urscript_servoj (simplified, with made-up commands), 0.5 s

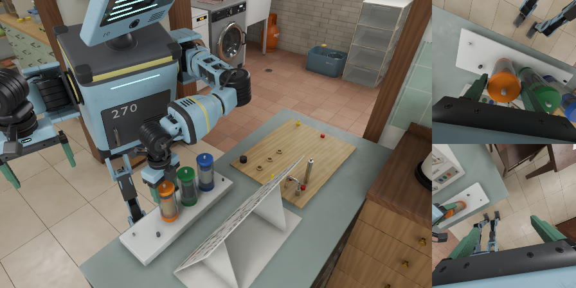R joints 131 65 -83 113 -69 111 -127, 391 -331 1184, 0 0 -100, 0 -100 0, 110. L joints 111 2 -96 89 93 -84 -71, 425 -65 977, -1 0 -100, -39 92 1, 68. Torso joints 466. Base. Camera 1023 -263 1650, -65 42 -63, 56 83 -2
right: servoj([2.2925, 1.1280, -1.4472, 1.9727, -1.2127, 1.9328, -2.2222])
right: rq_move(0)
left: servoj([1.9457, 0.0424, -1.6798, 1.5490, 1.6250, -1.4695, -1.2397])
left: rq_move(98)
set_torso([0.466])
set_base([0.000, 0.000, 0.0000])

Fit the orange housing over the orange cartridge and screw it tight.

right: servoj([2.2938, 1.1279, -1.4467, 1.9725, -1.2122, 1.9335, -2.2221])
left: servoj([1.9609, 0.0441, -1.6945, 1.5555, 1.6362, -1.4509, -0.1822])
set_base([0.000, 0.000, -0.0003])
